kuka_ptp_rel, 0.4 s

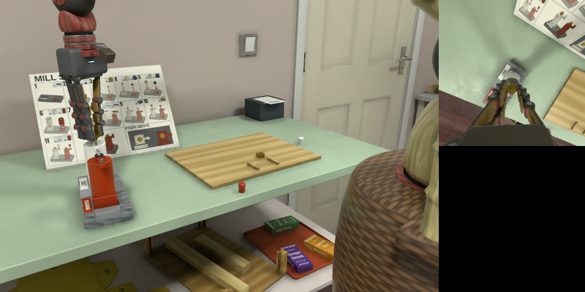R joints -32 31 29 59 0 61 10, 638 379 1017, 0 0 -100, 38 -92 0, 22. Torso joints 265. Camera -176 615 1253, 77 -55 -33, -59 -81 -2

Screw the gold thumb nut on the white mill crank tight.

PTP_REL {A1 -0.08, A2 -0.03, A3 0.03, A4 0.03, A5 -0.16, A6 -0.13, A7 1.42}
GRIP(13.9)
